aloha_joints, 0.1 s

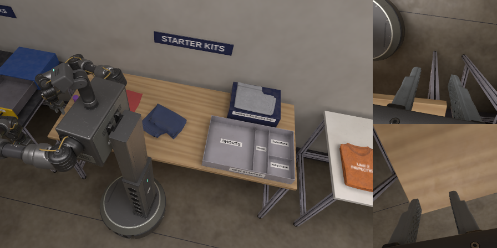R joints 73 24 -87 83 -84 -15 56, 543 -196 176, 0 0 -100, -100 -1 0, 41. L joints 90 13 -117 86 -62 2 73, 542 132 186, 0 -1 -100, 100 0 0, 40. Torso joints 910. Base. Camera -585 652 1681, 14 -57 -81, -95 -31 5
[1.565, 0.226, -2.050, 1.495, -1.086, 0.030, 1.280, 0.36, 1.274, 0.426, -1.520, 1.442, -1.463, -0.257, 0.982, 0.37, 0.910, 0.000, 0.000, 0.000]

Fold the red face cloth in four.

[1.564, 0.216, -2.051, 1.479, -1.087, 0.037, 1.276, 0.36, 1.273, 0.427, -1.521, 1.431, -1.462, -0.253, 0.978, 0.37, 0.910, 0.005, 0.000, 0.004]
